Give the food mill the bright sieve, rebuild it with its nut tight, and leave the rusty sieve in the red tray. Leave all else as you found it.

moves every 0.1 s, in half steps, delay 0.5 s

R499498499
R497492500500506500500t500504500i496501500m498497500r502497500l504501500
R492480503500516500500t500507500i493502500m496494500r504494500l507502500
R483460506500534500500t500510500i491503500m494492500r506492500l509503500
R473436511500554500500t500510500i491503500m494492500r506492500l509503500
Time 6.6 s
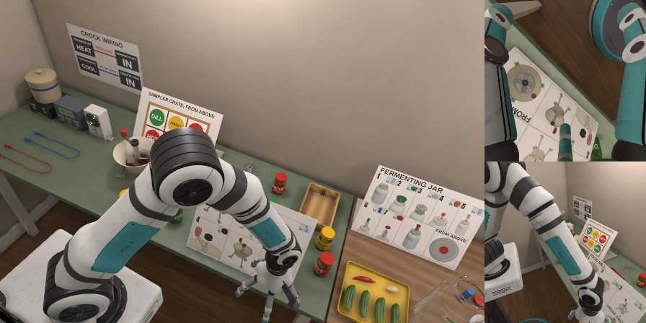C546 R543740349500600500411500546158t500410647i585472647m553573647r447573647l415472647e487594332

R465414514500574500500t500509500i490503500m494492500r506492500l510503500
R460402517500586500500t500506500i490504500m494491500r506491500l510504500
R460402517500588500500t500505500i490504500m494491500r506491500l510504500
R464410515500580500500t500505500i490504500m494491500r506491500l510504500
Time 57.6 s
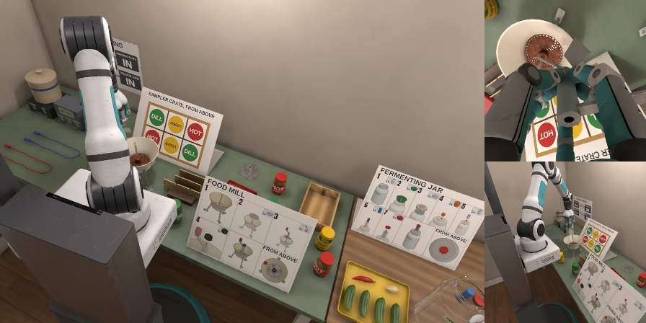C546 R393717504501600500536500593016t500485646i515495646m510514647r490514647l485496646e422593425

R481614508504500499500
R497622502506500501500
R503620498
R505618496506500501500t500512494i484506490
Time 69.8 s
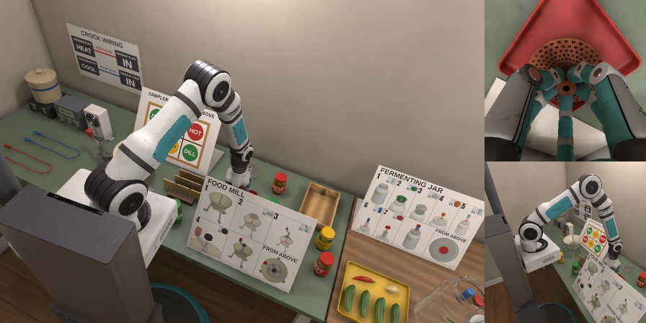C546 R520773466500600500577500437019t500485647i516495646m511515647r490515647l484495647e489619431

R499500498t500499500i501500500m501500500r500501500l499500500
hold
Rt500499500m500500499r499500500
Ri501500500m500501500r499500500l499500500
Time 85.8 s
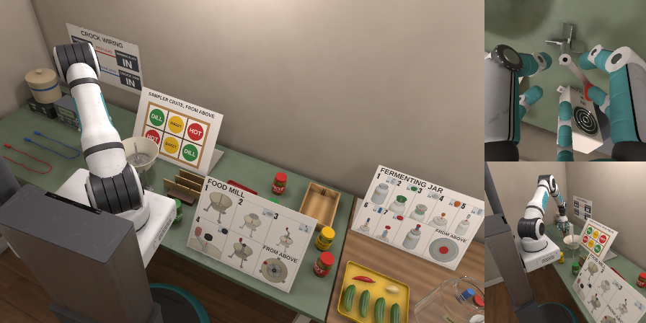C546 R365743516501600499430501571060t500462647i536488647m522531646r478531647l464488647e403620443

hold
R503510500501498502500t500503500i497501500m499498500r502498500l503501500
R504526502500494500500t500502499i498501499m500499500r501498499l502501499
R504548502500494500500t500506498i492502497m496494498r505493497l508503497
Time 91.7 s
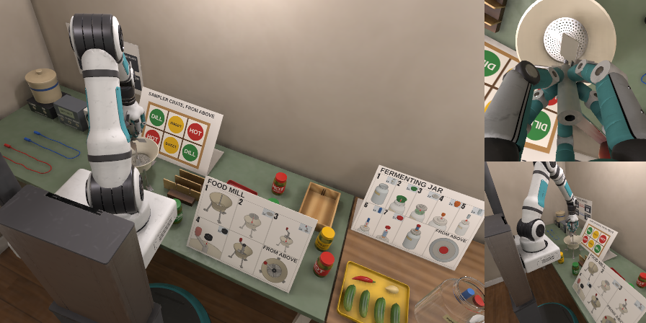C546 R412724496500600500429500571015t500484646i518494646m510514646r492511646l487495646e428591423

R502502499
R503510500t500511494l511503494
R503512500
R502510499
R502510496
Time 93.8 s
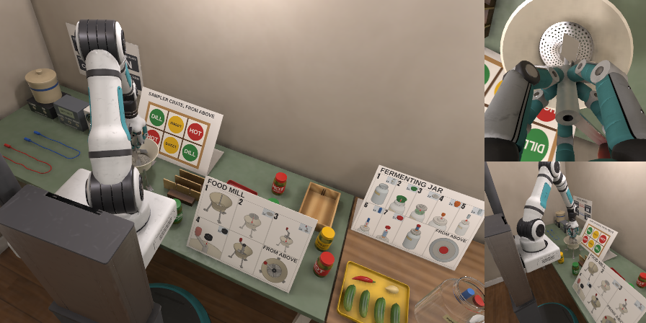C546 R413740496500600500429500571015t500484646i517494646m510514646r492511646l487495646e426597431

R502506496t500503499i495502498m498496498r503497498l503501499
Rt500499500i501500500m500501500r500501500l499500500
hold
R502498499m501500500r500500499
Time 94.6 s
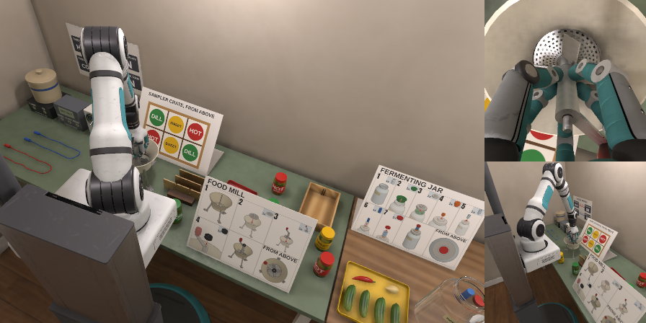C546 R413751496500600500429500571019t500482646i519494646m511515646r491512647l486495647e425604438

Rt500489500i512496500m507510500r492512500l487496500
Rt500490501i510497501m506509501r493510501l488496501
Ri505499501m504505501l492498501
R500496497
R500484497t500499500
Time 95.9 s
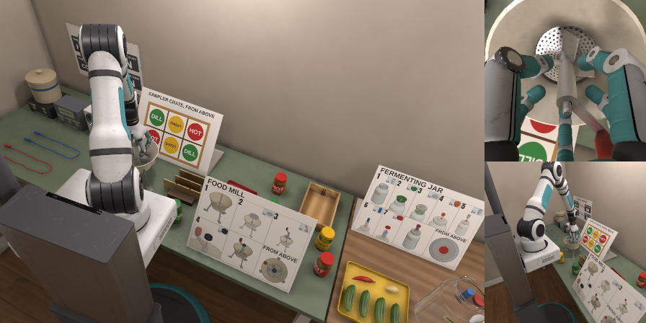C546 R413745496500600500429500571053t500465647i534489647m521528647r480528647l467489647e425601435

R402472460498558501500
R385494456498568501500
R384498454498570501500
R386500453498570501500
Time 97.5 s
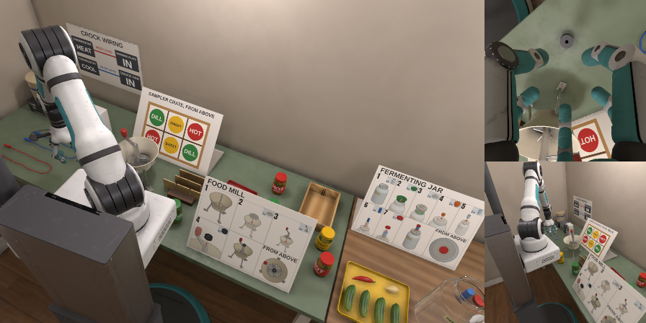C546 R356742476501600499538500592070t500457647i541487647m526535647r475535647l459487647e398603424

R502514496
hold
hold
R502498499
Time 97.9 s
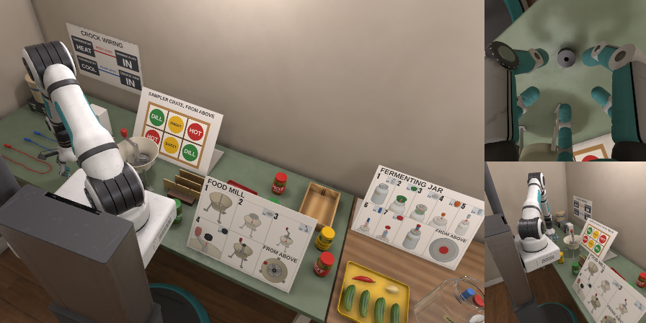C546 R356764476501600500538500592070t500457647i541487647m526535647r475535647l459487647e391616432

hold
hold
hold
R502510499t500504500i496501500m497497500r502497500l504501500
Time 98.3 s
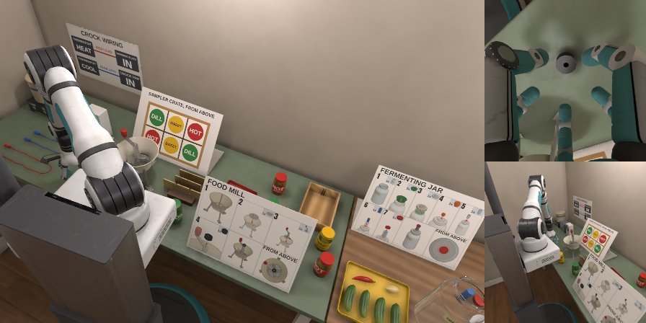C546 R356768476500600500538500593070t500457647i541487647m526535647r475535647l459487647e390619434

R503522500t500507500i494502500m496496500r505494500l505502500
R503538500t500505500m496496500r503496500l505502500
R503546500t500505500i494502500m497495500r503496500l505502500
R504546499t500505500i495502500m497495500r503496500l505502500
R502538499t500503499i496501499m498497499r503497499l504501499
R502524499t500507498i490503497m494492497r506492497l509503497
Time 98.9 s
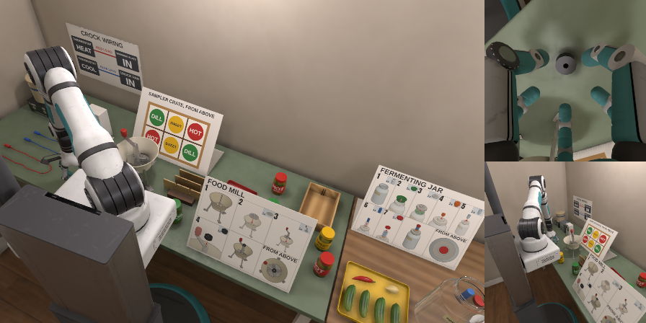C546 R356770476500600500538500593067t500459647i539487647m524533647r475533647l461487647e390620434

R500512497t500501500i498501500m499499500r501499500l502500500
R500504497t500504499i494502498m496495498r503495498l506502498
Rt500498501i504499501m502502501r498502501l497499501
hold
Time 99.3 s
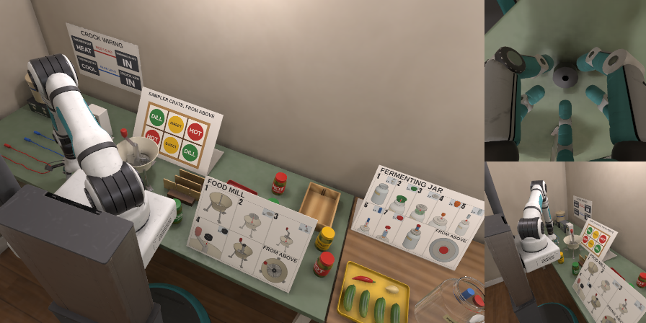C546 R356780477500600500538500593053t500466647i532490647m520528647r480528647l467490647e388627437

Rt500499501i501500501m501501501r499501501l499500501
Rt500504501i497501501m498498501r502498501l503501501
hold
Rt500505500i495501500m497497500r502497500l504501500
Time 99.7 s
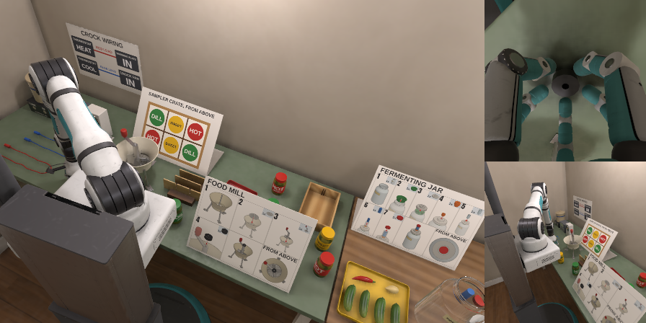C546 R356783477500600500538500593043t500470646i527491645m517524645r483524645l472491645e387630438

R502498499t500506500i495502500m497496500r503496500l505501500
Rt500506500i495502500m497496500r503496500l505501500
Rt500506500i495502500m497496500r503496500l505502500
Rt500506500i494501500m497496500r503496500l505502500
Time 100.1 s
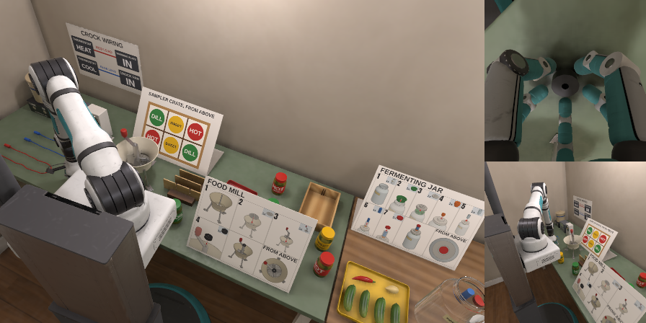C546 R356783477500600500538500593044t500470647i528491647m518524647r482524646l472491646e387630438

Rt500501500i499500500m497495500r500499500l505502500
Rt500503498i496501498m498497498r502497498l503501498
Rt500508496i490503495m494492495r506491495l509503495
Rt500513493i483505491m491487491r510487492l514505491
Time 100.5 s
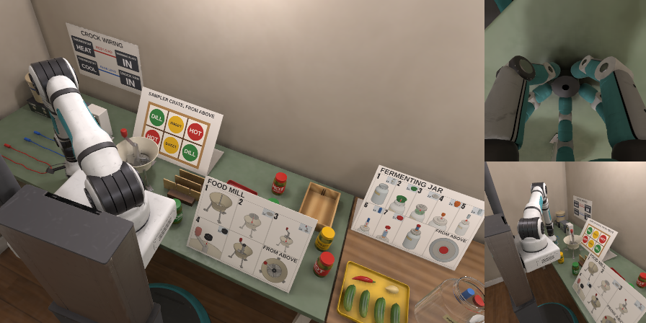C546 R356783477500600500538500593032t500477647i523493647m514520647r485520647l477492647e387630438

Rt500514493i482506490m490485490r511485491l516505491
hold
Rt500512494m490486491
Ri483505491
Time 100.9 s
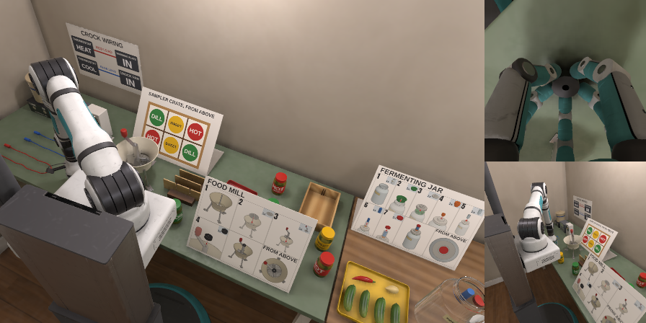C546 R356783477500600500538500593030t500479647i521493647m513519647r486519647l479493647e387630438

hold
R502496499
R502484499
R500470497
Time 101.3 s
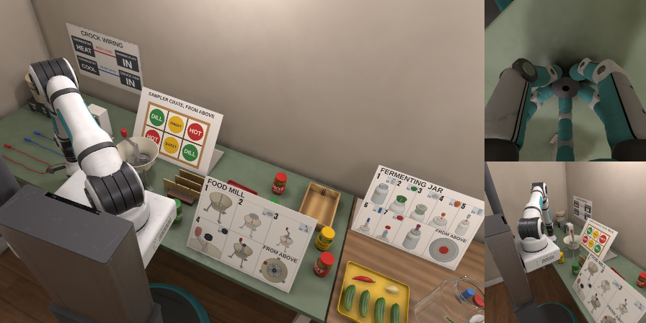C546 R356783477500600500538500593027t500480647i520494647m513518646r487519646l480493646e387630438

R500444497
R502418496
R502394499
R502382499i483504490m491486491r510486491l514506492
R502376499
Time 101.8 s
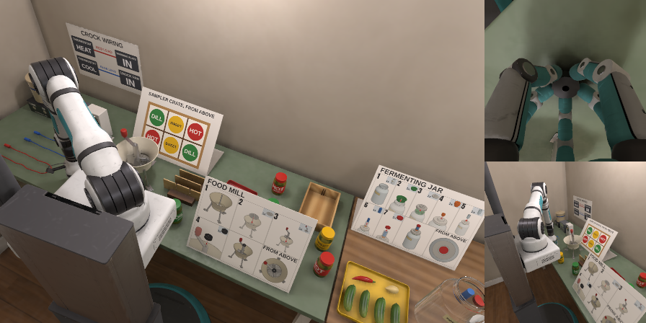C546 R356782477500600500538500593027t500480647i520494647m512518646r487519646l480493646e387629438

R503376498
R507376499500490500500
R515380503500474500500
R530398509499446498500
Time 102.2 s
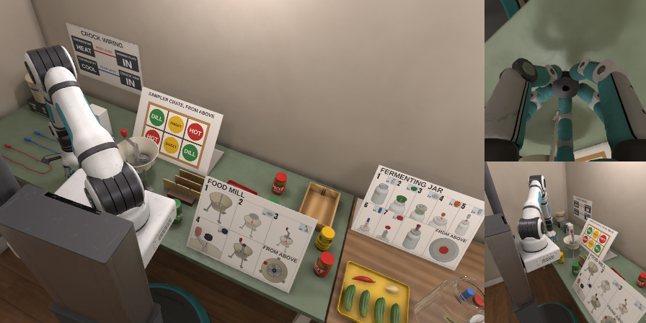C546 R356765477500600500538500593027t500480647i520494647m512518646r487519646l480493646e391617433

R547422514499420498500
R553448519499408498500
R553468519499406498500
R552482517499406498500
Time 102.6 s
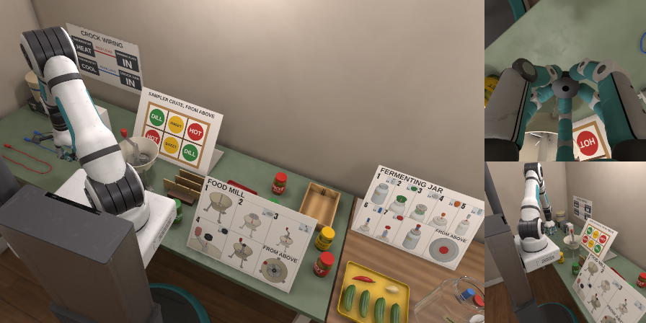C546 R357739477500600501535499594027t500480647i520494646m513518646r487519646l480493646e400600422

R552490517500408500500
R552494517500408500500
R554496516502406499500
R552498514502406499500
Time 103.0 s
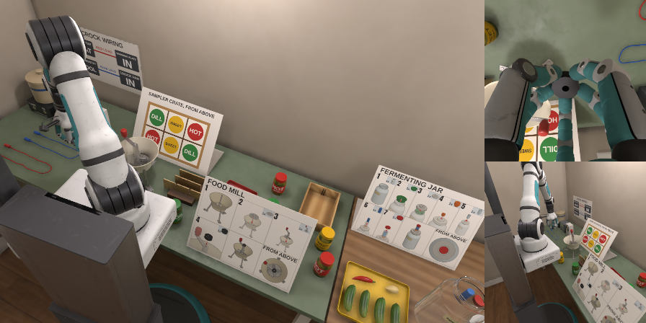C546 R365721480500600500483500599027t500480647i520494646m513518646r487519646l480493646e410591416

R552498514500408500500
R552498517500408500500
R552498517502406499500
R552498514502406499500
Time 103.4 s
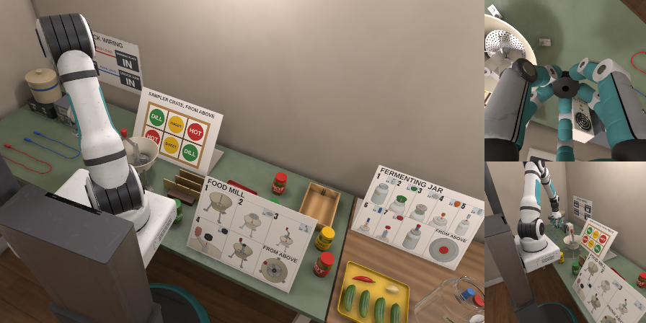C546 R377719484500600500424500565027t500480647i520494646m513518646r487519646l480493646e415590416

R552498514500408500500
R552498514500408500500
R551498516502408499500
R551500516502408499500
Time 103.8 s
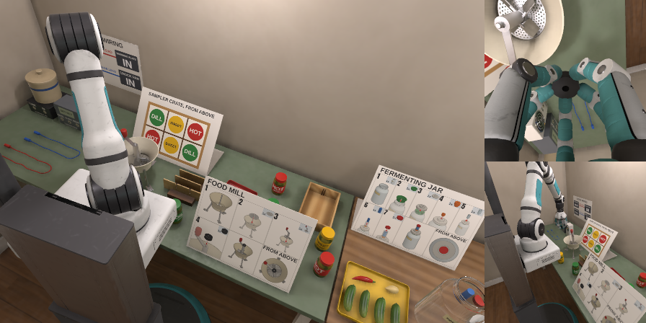C546 R388719487500600500400500501027t500480647i520494646m513518646r487519646l480493646e419589417

R550508514500412500500
R547522514500418500500
R536534510502438499500
R521542504502464499500
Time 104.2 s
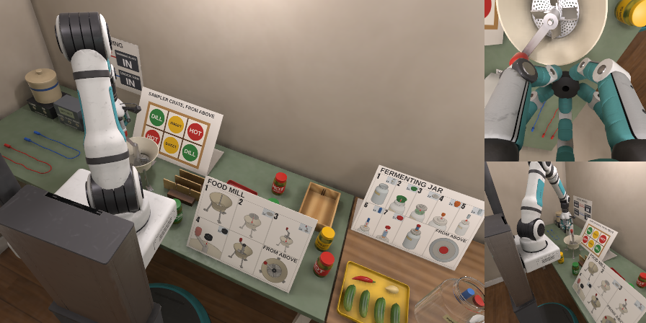C546 R399719491500600500423499436027t500480647i520494646m513518646r487519646l480493646e424589418

R510534500500484500500
R503520498
R500508497i484504491
hold
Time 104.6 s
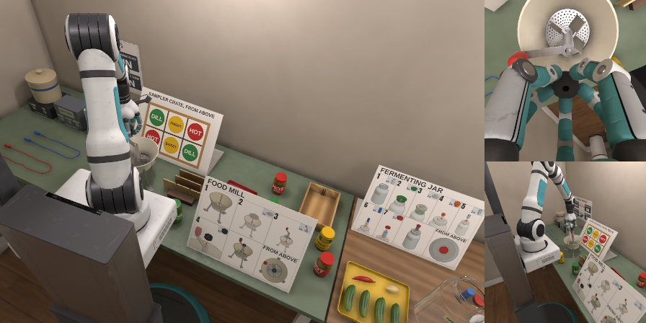C546 R410721495500600500477499403027t500480647i520494646m513518646r487518646l480493646e427590421

hold
R502498499
R502506499
R502512499
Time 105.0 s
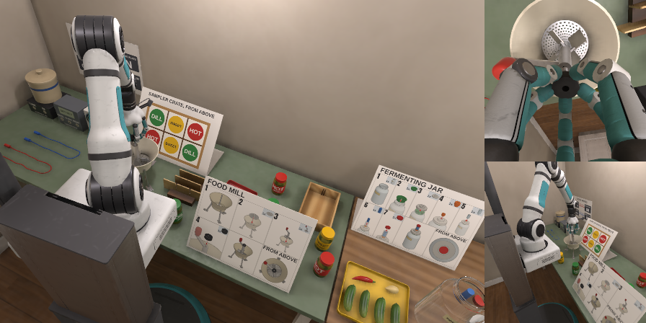C546 R412729495500600499495499400027t500480647i520494646m513518646r487518646l480493646e427593426

R502514499
R502514499
R502512496
R500510497
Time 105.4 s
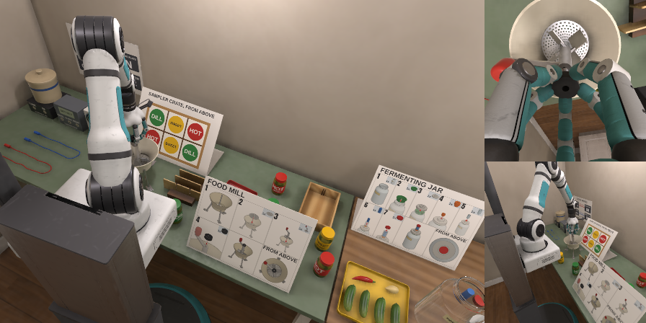C546 R412730495500600500494500400027t500480647i520494646m513518646r487518646l480493646e427593426

hold
hold
R502502496501542502500
R502502496500586500500
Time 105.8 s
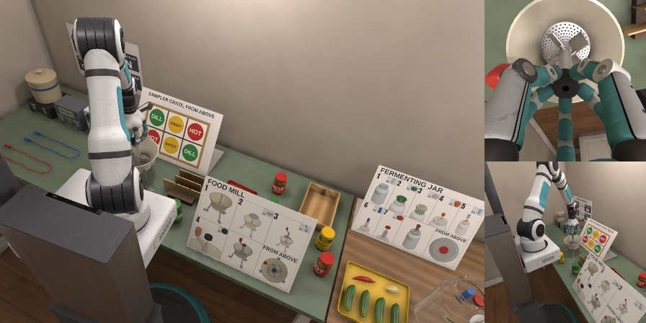C546 R412733496500600499494499400027t500480647i520494646m513518646r487518646l480493646e427595428

R502500496500604500500
R502500496500606500500
R502500496500606500500
R502500496500606500500i484506492l514504493
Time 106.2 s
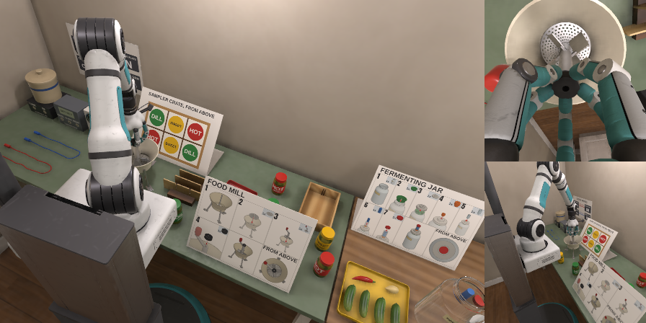C546 R412734496500600500491500400027t500480647i520494646m513518646r487519646l480494646e427595429

R502500496500606500500
R502500496500606500500
R500500497500606500500
R500500497500606500500
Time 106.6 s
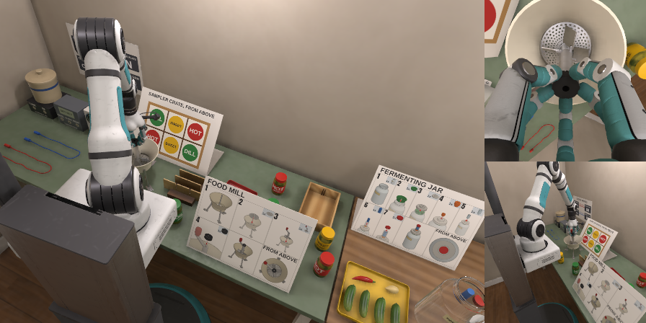C546 R412734496500600500425500434027t500480647i520493646m513518646r487519646l480494646e427595429

R500500497500606500500
R500500497501606502500
R500500497501606502500
R500500497500606500500
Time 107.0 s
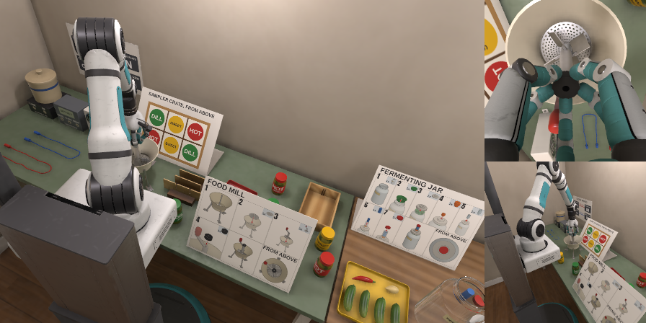C546 R413734495500600500400500506027t500480647i521494646m513518646r487519646l480493646e427595429

R500500497500606500500
R500500497500606500500
R502500499501606502500m489487492
R502500499501606502500
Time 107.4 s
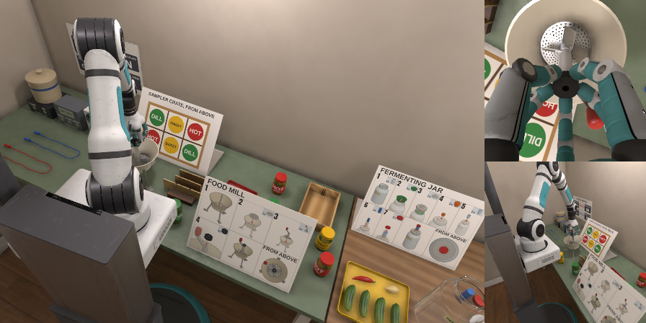C546 R412734495500600500434500575027t500480647i521494646m513518646r487518646l480493646e427595429

R502500499500606500500
R500500500500606500500
R502500499500606500500
R502500499500606500500
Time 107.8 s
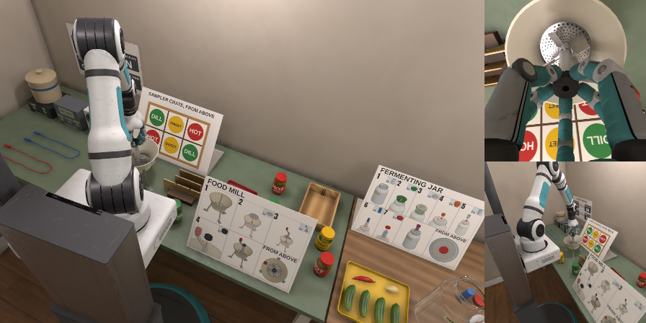C546 R412734495500600500506500600027t500480647i520494646m513518646r487518646l480493646e427595429

R502500499500606500500
R502500499502606499500
R502500499502606499500t500513493i484504491l515505492
R502500499501606502500
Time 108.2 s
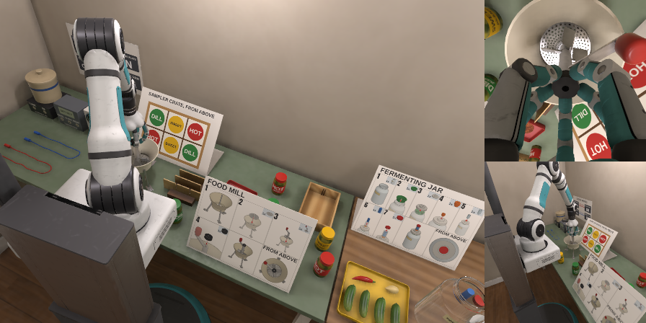C546 R412734495500600500575500567027t500480647i520494646m512518646r487518646l480493646e426595429

R502500499501606502500
R503500498500606500500
R503500498500606500500
R503500498500580500500
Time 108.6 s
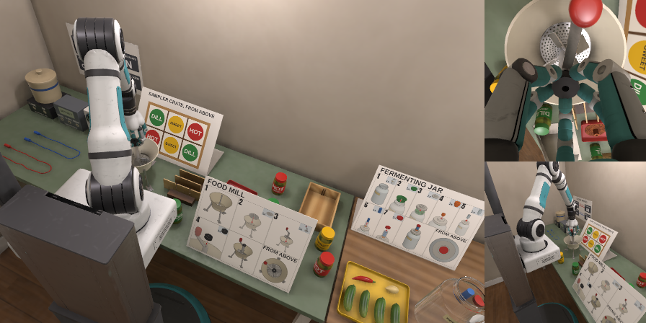C546 R412734495500600500600500494027t500480647i520494646m512518646r487518646l480493646e426595429

R503500498500536500500
R500500497500510500500
hold
hold
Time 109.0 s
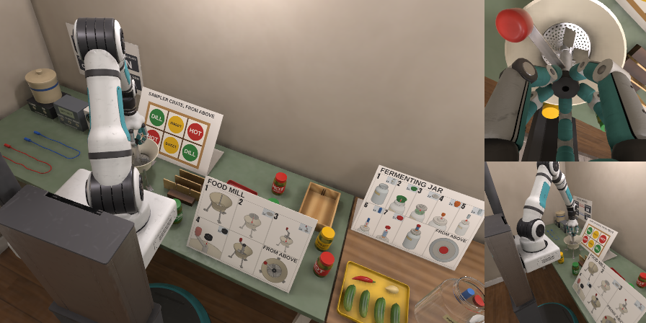C546 R412734496500600500567500426027t500480646i520494646m512518646r487519646l480493646e427595429

Rt500512494i485504492m491486492r509486492l514505493
R502498496t500506498i492502497m495493497r505493497l507502497
R502496496t500499500i499500500m499500500r501500500l501500500
R502496496500498500500i501500500m500501500r500501500l499500500
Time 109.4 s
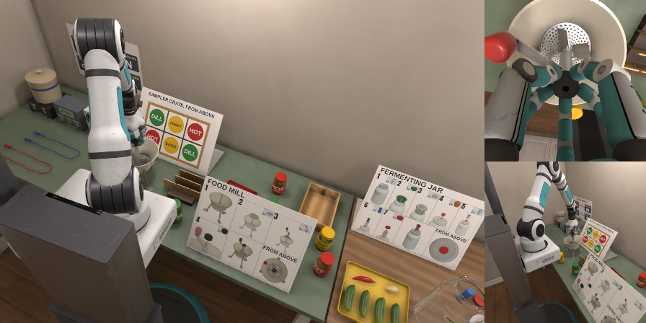C546 R412734496500600500545500411027t500480646i520494646m512518646r487519646l480493646e427595429

R502498496500492500500
R502498496500456500500t500500499i500500499m500501499r499501499l499500499
R502498496500418500500t500499499i501500499m501501499l499500499
R502498496500400500500t500494500i505498500m504504500r497504500l495499500
R500498497500396500500t500492500m504505500l493499500
R502498499500394500500t500494500m503503501l495499501
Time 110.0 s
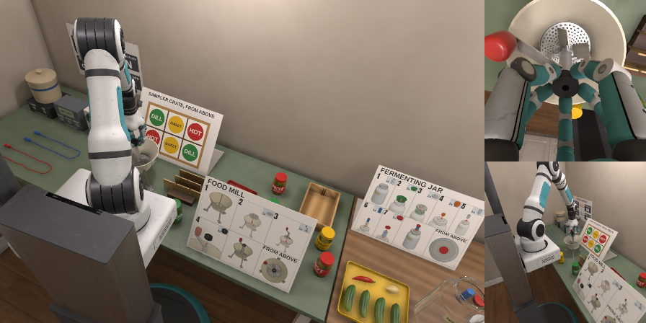C546 R412734496500600500546500411031t500478647i522493647m513519647r486520647l478492647e427595429

R502498499500396500500t500498500i502499500m501501500r499501500l498499500
R502498499501396502500i501499500
R500498497501396502500t500501500
R502498496500396500500
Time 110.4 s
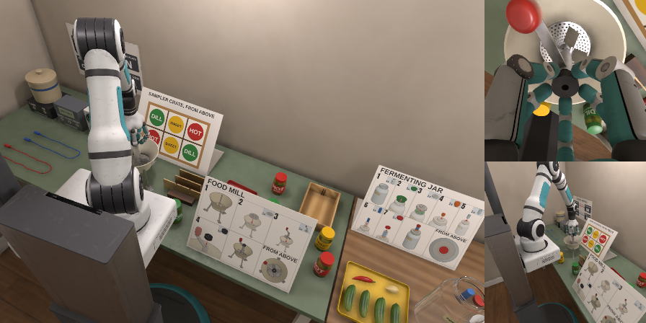C546 R412734495500600500588500453037t500474647i525493646m515522646r484522646l476492646e427595429

R502498496500396500500
R502498499500396500500
R502498499500396500500
R502498499500396500500
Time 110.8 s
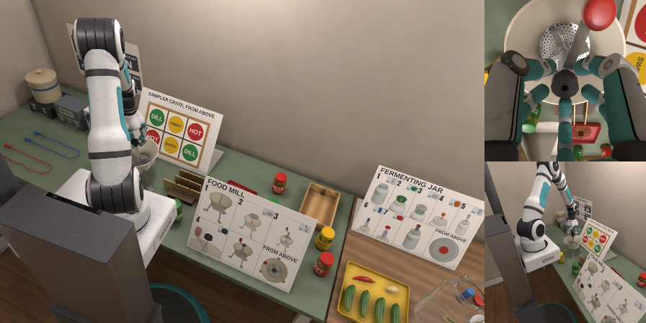C546 R412734496500600500596500529042t500470647i527491647m517524646r483524646l472491646e427595429

R500498497500396500500
R500498497500394500500
R502498496500394500500
R503498498500396500500
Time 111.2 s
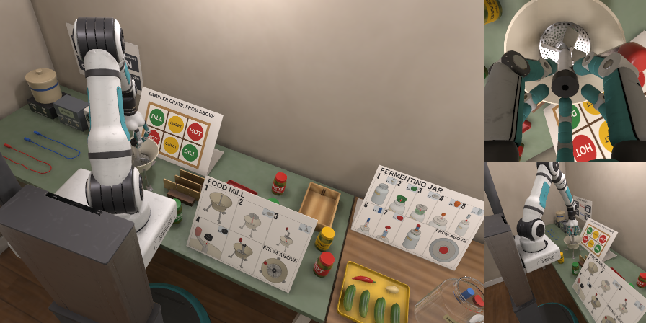C546 R412734495500600500547500588042t500471647i528491647m517524646r483523646l472491646e427595429

R502498499500396500500
R500498497500396500500
R500498497500396500500
R500496497501396502500
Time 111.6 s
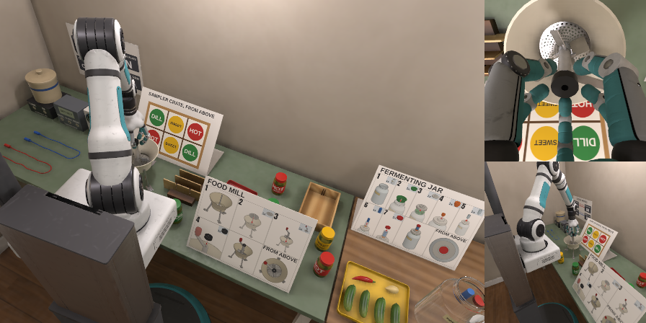C546 R412734495500600500471500596042t500471647i528491647m517524646r483523646l472491646e427595429

R502498499501396502500
R503498498502396499500
R503498498502396499500
R500498497500396500500
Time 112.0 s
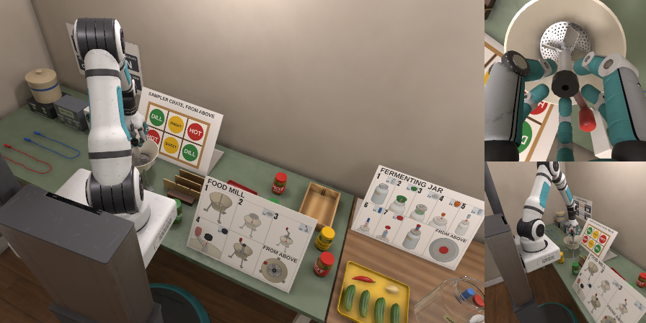C546 R412734495500600499412500547042t500471647i528491647m517524646r483523646l472491646e427595429

R500498497500396500500
R500498497500396500500t500501500i499500500
R500498497500396500500t500504500i496501500m498497500r502497500l503501500
R500498497500396500500t500505500i495502500m498496500l504502500
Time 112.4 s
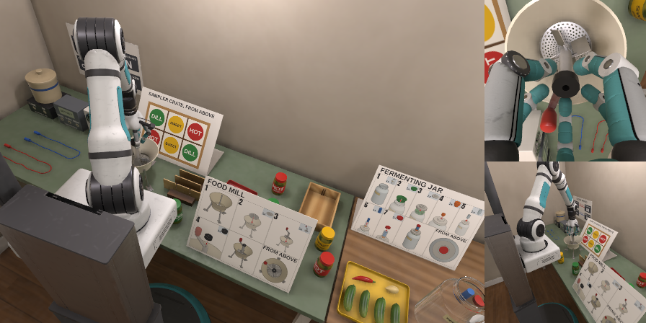C546 R412734495500600500404500472042t500471647i528491647m517524646r483523646l472491646e427595429

R503498498500422500500t500505500i495502500m498496500r502497500
R503498498501466502500t500505500i495502500m497496500r503497500l504502500
Rt500505500i495502500m497496500r503497500l504501500
Rt500505500i497501500m497496500r503497500l504501500
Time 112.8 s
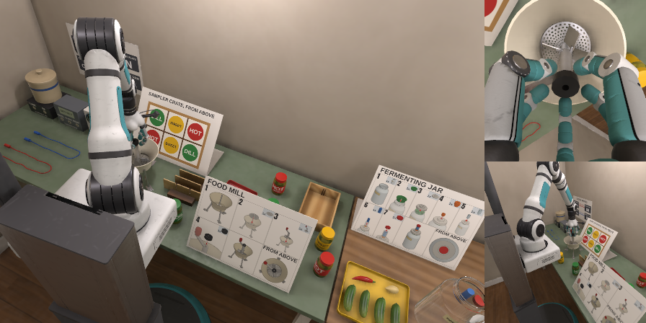C546 R412734495500600500452500412042t500471647i527491647m517524646r483523646l472491646e427595429

R500498497500528500500t500500499i499500499m499500500r499500500l504501500
R500498497500570500500t500504498i494502497m497496498r502496498l504501498
R500498497500596500500t500509496i487504494m493491494r506491495l509503495
R500498497500604500500t500513494i481506491m489486491r510486492l515504492
